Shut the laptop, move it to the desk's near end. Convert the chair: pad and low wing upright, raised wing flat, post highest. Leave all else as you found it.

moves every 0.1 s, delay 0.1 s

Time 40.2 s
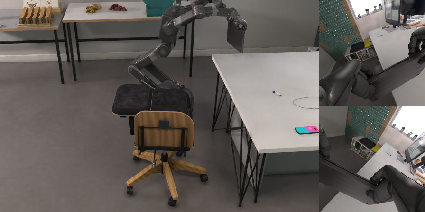C532 R683792999500598519597495524012t515529625i521555626m504556626r488557622l473556609e585739998 L672792999512594468402506479011t516473624i521447625m506447625r487448621l472450610e631755999

Lm500513493l502502499
hold
Lm499514492
Rt509543479i499479490l502492497 Lm496516491
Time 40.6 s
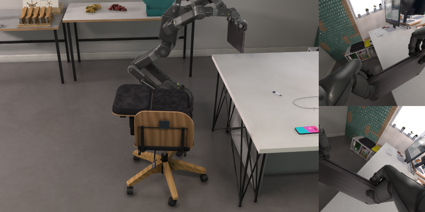C532 R684792999500598518597495524012t515529625i521555626m504556626r488557622l473556609e585739999 L673792999512594468402505479011t516473624i521447625m509447625r487448621l473450610e631755999

hold
Lm501512494
R498496499500500500500 L498497500
R498499490500501500500 L500499491500501500500
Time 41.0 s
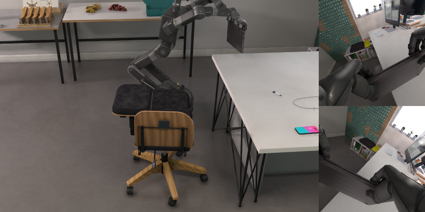C532 R684792999500598519597495525012t515529625i519555626m504556626r488557622l473556609e585739999 L672792999512594468402505480011t515473624i521446625m502447625r487448621l472450610e631755999

R499502474500503500500e499512483 L502503476500502500500m504510495
R499506461500506499500e497517474 L504506463500503500500
R500507455500506499500e496522471 L505507457500503500500m503511494l501502499
R499507456500506499500e495522473 L505507457500504500500m501513493
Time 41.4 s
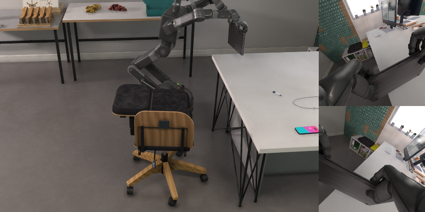C532 R684794999500598519597495522012t515529625i519555626m504556626r488557622l473555609e584743993 L674794999511594468402505483011t515473624i521446625m504447626r487448621l473449610e634755999

R499505458499506499500e498520478 L505506459500504499500
R499505459499506499500e496515483 L504506461500504499500
R499506459499506500500 L504507461499503500500
R500506458500506500500i500480491 L505507460499503500500
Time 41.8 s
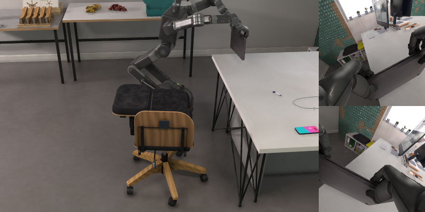C532 R684798999502598519598495517012t515529625i519555626m504556626r488557622l473556609e582751983 L676798999509594468401506488011t515473624i521446625m502447625r487448621l472450610e637756999

R500506458499506499500 L505507460499503500500
R500506460499506499500 L505507461500503500500e501507462
R499507463499506499500 L504509464500503500500e500508463
R499512474i496479490 L502514475e500509474
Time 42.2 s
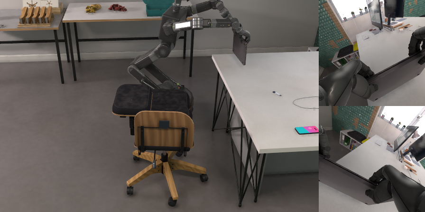C532 R684802993503598518599495511012t516529625i523555626m505556625r488557622l474556609e580756978 L679802999507594467400505493011t515473624i521447625m502447625r487448621l472449610e638759999

R499520487 L500521488499501500500e503515487
R498522498500502499500 L499522499499500499500e503512497
R497519502 L497519503
R486511500500503494500 L485512502500500494500
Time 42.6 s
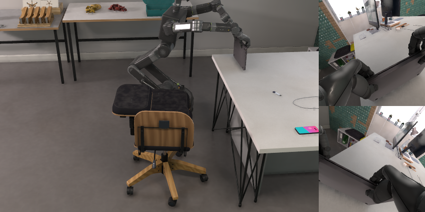C532 R684811988504598518599495509012t516529625i521555626m505556625r488557622l474556609e580760975 L680811999507594467400506495011t515473624i521447625m502447625r487448621l472450610e639763999

R470505497500503488500 L469507500501500488500
R464503497500502487500 L465504499501500487500
R477503499 L477504500t501459481l500502499
hold
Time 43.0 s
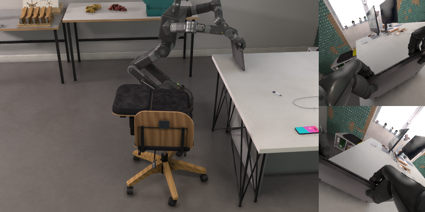C532 R675813987517597518598481508012t516529625i521555626m505556625r488557622l474556609e568759966 L670814999520592467402520496011t515473624i521447625m502448625r487448621l472450610e639763999

hold
Ri498480491m500495498r500495498l500493497
R499502501t506534487i498485494m500496499r500497499l500495498 L499503502t501466487i499517492m502510495r501504499l500501500
Rt502512497i500495498m500499499r500499500l500498499 Lt500488498i500506498m501503499r500501500l500501500
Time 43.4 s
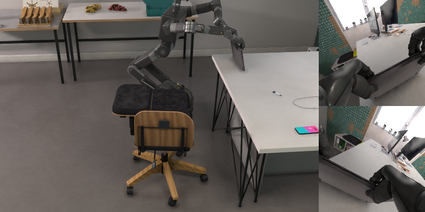C532 R675813987518597518598480508012t516529625i521554626m504556625r488557622l474555609e566759965 L670814999520592467402520496011t515473624i521447625m502448625r487448621l472450609e639763999

R499502501t500499500i501500500m500501500r500501500l500501500 L499503503t500501500i502500500m500499500r500499500l500499500
Ri501502500r500502500l500501500 Li504498500l500498500
Rt501500499i500503500m500502500r500503500l500502500 Lt500501499i501497500m500498500r500498500l500498500
Rt501499499i500503500m500503500r500503500l500503500 Lt499501499i500497500m500497500r500497500l500497500
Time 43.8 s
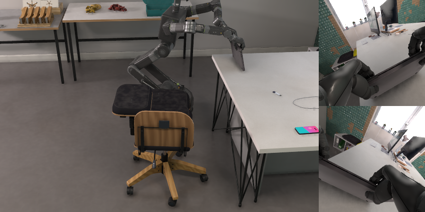C532 R675814987517597518598481507016t515525625i522556626m504557625r488558622l474557609e566759965 L670814999520592467402519495015t515476625i521445625m502446625r487447621l472449609e639763999

Rt500497499i500507500m500506500r500506500l500507500 Lt500503499i500493500m500492499r500492500l499493500
Ri500509499m500507500r500507500l499510500 Lt500505500i500488500m500486500r500487500l500484500
Rt500501500 Lt500503500m501488500r500488500l500487500
Rt500504500i500503500 Lr500492500
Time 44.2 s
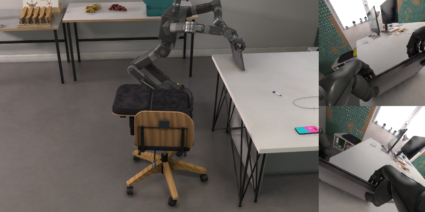C532 R675814987517597518598481507028t515521624i521564625m504564625r488565622l474565609e566759965 L670815999520592467402519495030t515481624i521436625m502435625r487437621l471437610e639763999

Rt500506499l499501500 L499495501t500498500m501498500l501494500
R499494502t500507499r499500499 L495482501t500497500m501500500e496487500
R497489501t500507499 L491466500t500496500
R496485501t500507500 L488455500t500495500
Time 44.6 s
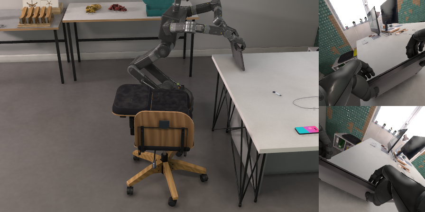C532 R675814987517597518598481507026t515524624i521565626m504565625r488566622l473568609e566759965 L669811999520592467402519495033t515479624i521432625m504431625r487431621l473429610e639762999

R496486501 L489456501
R498491502 L493471501
hold
hold
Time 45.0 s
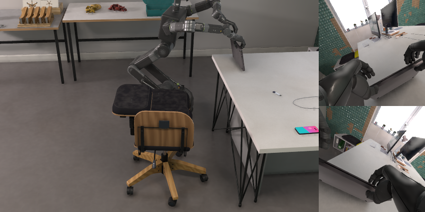C532 R674810987517597518598481507022t515528625i521565626m504565625r487566621l473568609e565757965 L666797999520592467402519495028t515475624i521432625m504432625r487431621l473429610e636754999

R500498501t501502499 L500498501
hold
R497498501500500499500i500494500m500495500r500496500l500496500 L498496499498503501500t500506500i500493500m500494500r500493500l500494500
R494500501501500497500t500501500 L497494496494509504500t500512500i500487500m500488500r500488500l500489500
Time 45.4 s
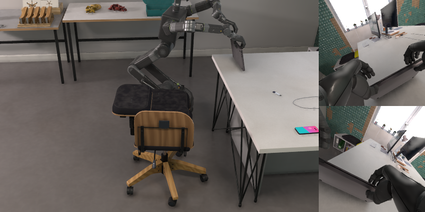C532 R674810987517597518598481507022t515528624i521565626m504565625r487566621l473567609e565757965 L666797999520592467402519495029t515475624i521432625m504431625r487431621l473429610e636754999

R491501501501500495500t500499500i500494500m500495500r500496500l500495500 L497490493490514507500t500516500i500483500m500484500r500486501l500484500e505507519
R490501501500500494500i500494500m500495500r500496500l500496500e487507490 L498487493488516508500t500518500i500483500m500482500r500484500l500483498e505509522
R486502500500500492500t500501500i500494500m500495500r500496500l500496500e481509487 L499485495487515507500t500517500i500484500m500483500r500483500l500486496e506513523
R478505499500500488500t500502500i499493500m500495500r500496500l500496500e469512482 L501484497485514505500
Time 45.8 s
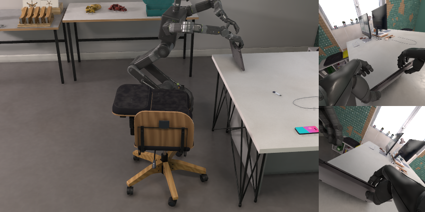C532 R671810987523595519597475507017t515525625i522557626m504558625r487561621l473561609e561758962 L664794999505588454401511511068t515494624i521411626m504412625r487413622l473409608e637756999

R472509499501500485500i499494500m500495500r500496500l500496500e463513481 L503484500485513504500
R472510499501500485500i500497499m500495500r500496500l500496500e465515483 L504485502486511503500
R476509501502500486500t501513497i500494498m500499499r500493500l500493500e469523484 L506485504487509501500l499497499
R478511503502499487500t503531491i499488495m500497497r500491500l500492500e469539483 L508488507488507501500e502509513
